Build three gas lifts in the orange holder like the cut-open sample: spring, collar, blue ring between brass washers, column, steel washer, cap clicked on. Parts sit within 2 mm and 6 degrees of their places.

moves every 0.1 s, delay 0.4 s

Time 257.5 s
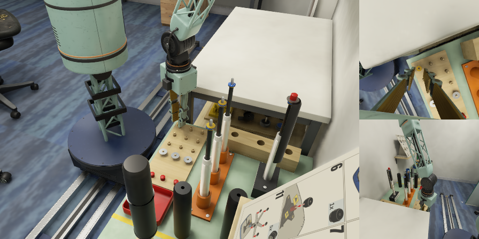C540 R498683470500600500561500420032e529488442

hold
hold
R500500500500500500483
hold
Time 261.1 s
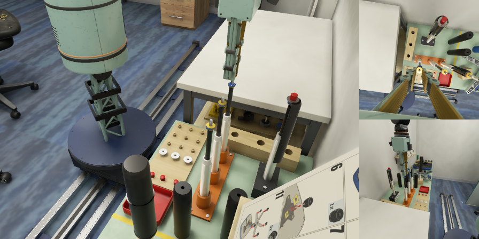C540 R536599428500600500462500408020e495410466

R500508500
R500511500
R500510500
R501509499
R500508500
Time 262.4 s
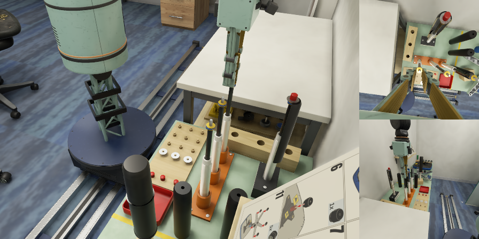C540 R536605428500600500462500408019e498414464

hold
hold
hold
R495499502
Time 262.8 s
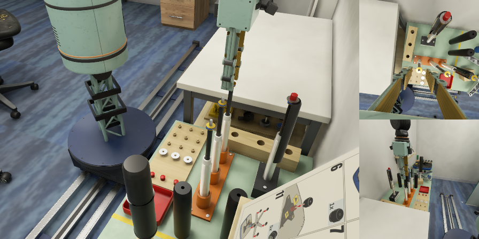C540 R536605428500600500462500408063e498415464

R485498506
R475496503
R468494492
R468493476
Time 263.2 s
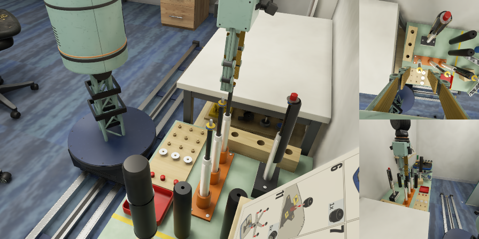C540 R535605428500600500462500408064e498414464

R473493460
R479494450
R482494445
R483494445
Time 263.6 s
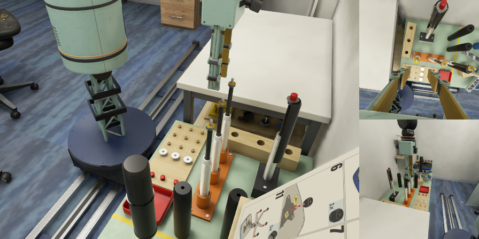C540 R523603425501600499462500408064e490411461

R483493444
R483494445
R483494445
R484496445
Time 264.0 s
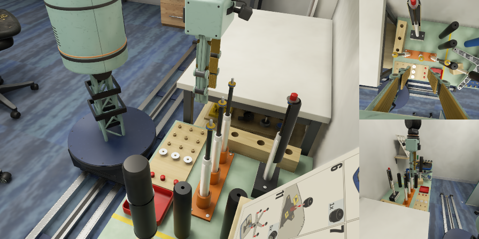C540 R515600403501600501462501408064e480413450

R484498445
R484508448
R486523454
R490539466
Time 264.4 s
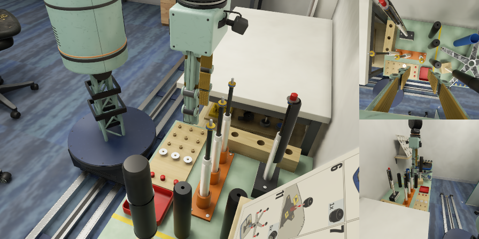C540 R508598380501600502462502408064e472418439

R495550480
R498555492
R500554498
R500545500
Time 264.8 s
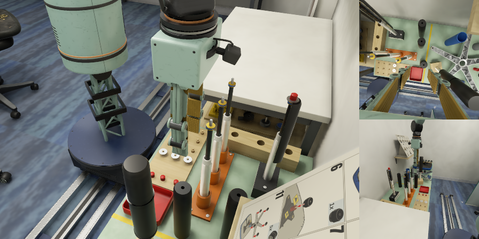C540 R502609360500600502462502408063e469431427

R501532501
R501519501
hold
hold
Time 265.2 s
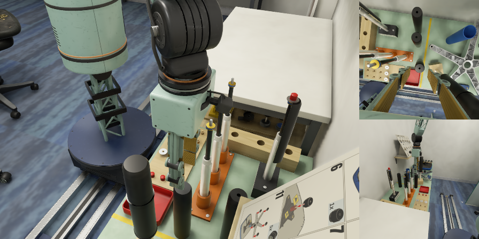C540 R501629359500600501462501408064e472446418

hold
R500500500
R500502500500504500500
R499504499500511500500
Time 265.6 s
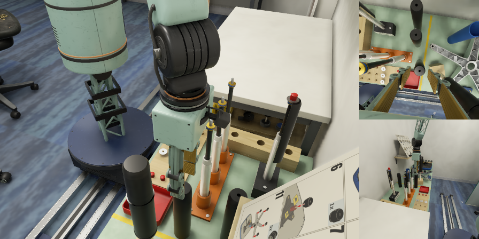C540 R502632359500600500462500408064e473449417

R499507499500513500500
R498509499500510500500
R499516499500506500500
R500526499
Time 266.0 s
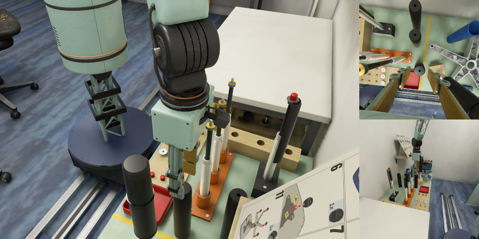C540 R501633359500600500455500411063e473449417

R500531500
R500528500
R499523500
R500519500
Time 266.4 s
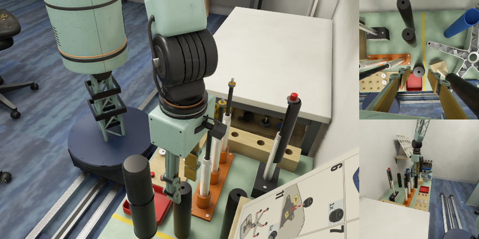C540 R501640358500600500446500416063e474455414

R500512501
R500505500
hold
hold
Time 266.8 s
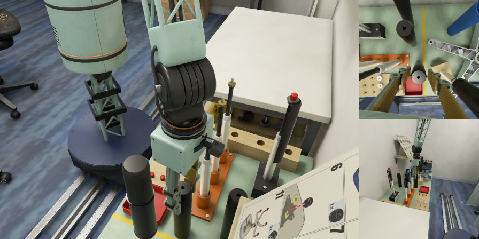C540 R501651358500600501446500416064e476464411

hold
R500499500500500500460
R500500500500500500460
R500500500500500500460
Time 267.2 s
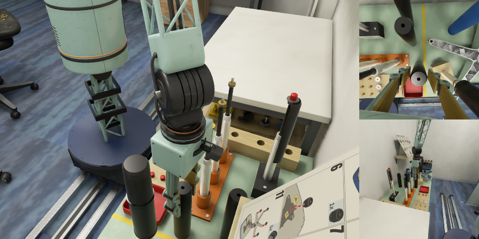C540 R501652358500600500446500416064e476465410

R500500500500500500460
R500500500500500500460
R500500500500500500490
R500495500500500500490
R500487500500500500490
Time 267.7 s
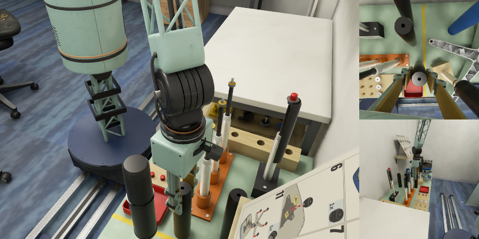C540 R501652358500600500446500416048e476464410

R501474499
R500462500
R500451501
R500445500
R500443499
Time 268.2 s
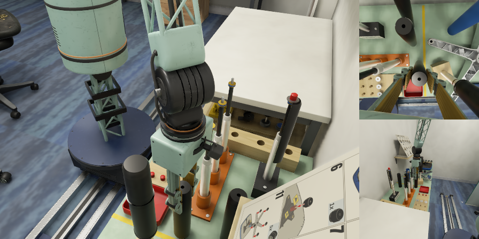C540 R501649358500600500446500416048e475460412

R500443500
R500443500
R500443500
R501444501
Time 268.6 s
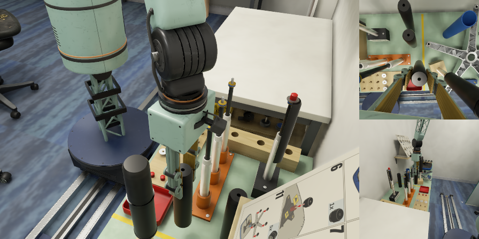C540 R501628358500600499446500416048e472444419

R503443504
R506444507
R508445510501497501500
R511446513501495501500
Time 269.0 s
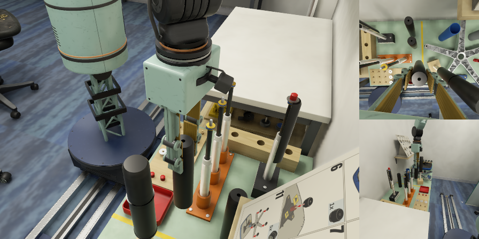C540 R501605358500600499446500416048e467428428

R514448517501494500500
R516450520500494500500
R518452523500494500500
R521461526501494500500
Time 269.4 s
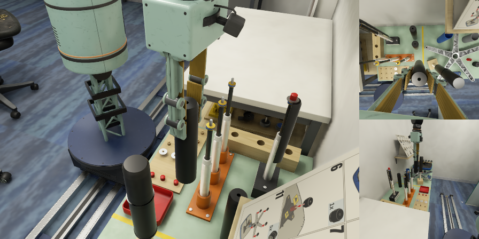C540 R503582362500600500448500414048e465414440

R522474528501495500500
R520489525501496500500
R514498520501497500500
R509502511
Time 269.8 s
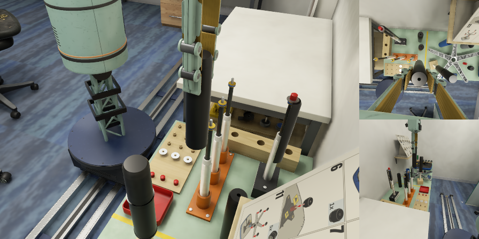C540 R510561371500600499456499410048e465402453

R503501504
hold
R500499500
hold
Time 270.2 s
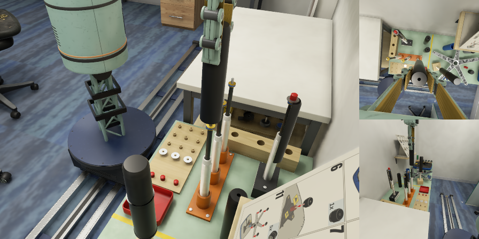C540 R518557380500600499461499408048e468399459

hold
R499506500
R498513500500499500500
R498518500
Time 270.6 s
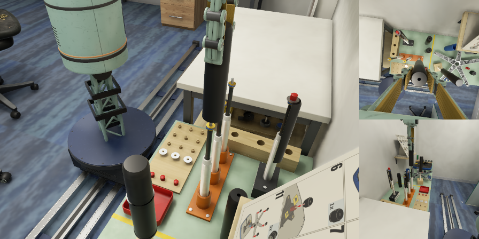C540 R518557381500600500461500408048e468400458

R499517501
R500517500
R500520500
R500527500
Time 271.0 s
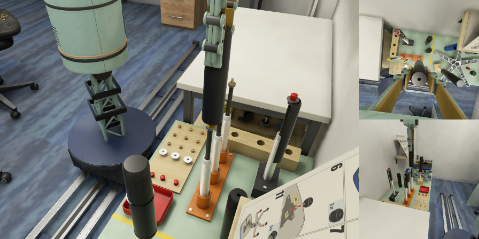C540 R518563381500600500462500408048e469402456

R500536500
R500543500
R500547500
R500541500
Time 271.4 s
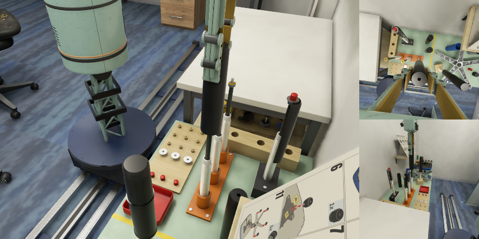C540 R518570381500600500462500408048e471406452

R500534500
R499527501
R500525501
R501526500
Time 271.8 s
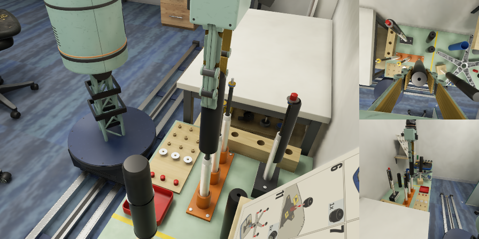C540 R518589381500600500462500408048e477416444

R501527500
R501528500
R501526501
R501520500
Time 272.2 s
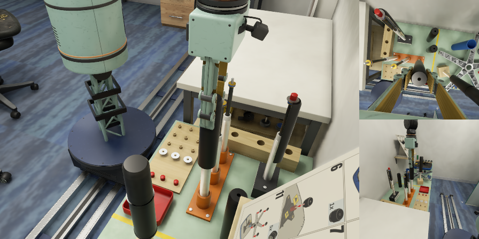C540 R518602381500600500462500408048e480424439

R500514500
R500511500
R500510500
hold
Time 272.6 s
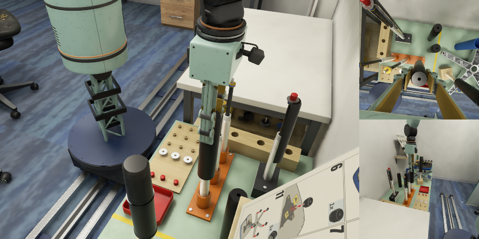C540 R518615381500600500462500408048e483431435

hold
R500499500
hold
R500500500500500500516
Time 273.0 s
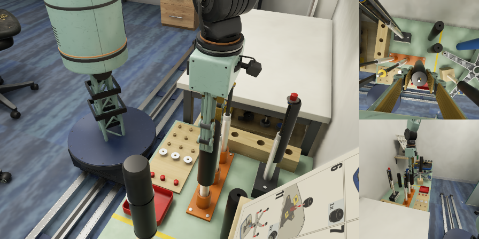C540 R518619381500600500462500408048e484434433

hold
hold
hold
hold
hold
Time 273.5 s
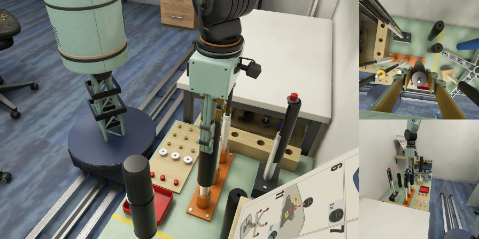C540 R518619381500600500462500408056e484434433

R500499501
R500491501
R500481500
R500467500
R500459500
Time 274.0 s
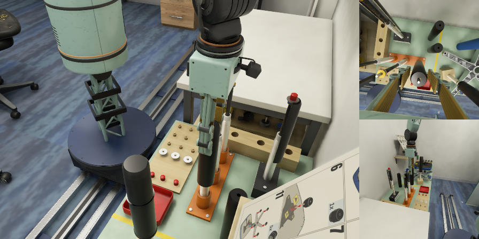C540 R518619381500600500462500408064e484434433

R500457499
R502463496
R509476485
R516489474
